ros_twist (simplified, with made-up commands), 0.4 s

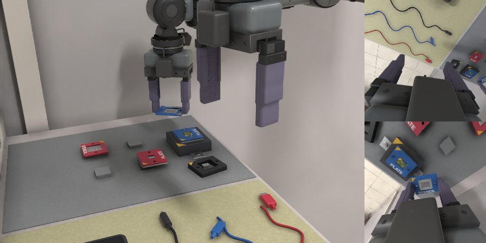R 408 -243 69, 0 0 -100, 84 -54 0, 57. L 442 145 208, 0 0 -100, 27 -96 0, 94. Camera 664 589 385, -30 -88 -38, -94 33 -4

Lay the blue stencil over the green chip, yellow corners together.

right_twist: {linear: {x: -0.024, y: 0.120, z: -0.005}, angular: {x: 0.00, y: 0.02, z: -1.71}}
right_gripper: {position: 0.050}
left_twist: {linear: {x: 0.000, y: 0.000, z: 0.000}, angular: {x: 0.00, y: 0.00, z: 0.00}}
left_gripper: {position: 0.094}
